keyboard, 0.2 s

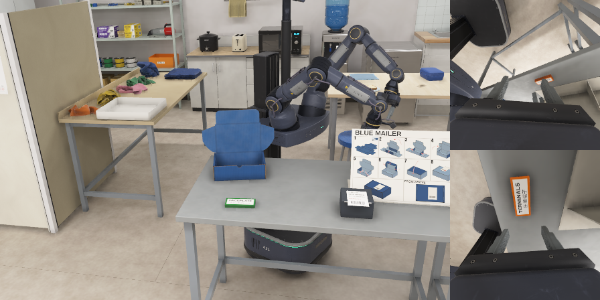R 623 808 1846, -19 98 3, -18 0 -98, 69. L 770 732 2083, -39 87 -32, 64 0 -77, 70. Base. Camera 912, -2 39 92, 100 5 0

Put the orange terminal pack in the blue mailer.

R> d20 f1 s2 j1 L> d1
